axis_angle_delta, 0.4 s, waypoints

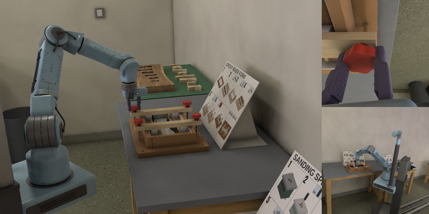R 538 124 112, 0 1 -100, -93 37 0, 32. Base. Camera -559 -1313 693, 63 71 -31, 74 -67 -5

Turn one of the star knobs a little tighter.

position: 0.2 0.3 0.0; rotation: 0.00 0.00 -1.00 12.7; gripper: 0.0
base: 0.0 0.0 0.0
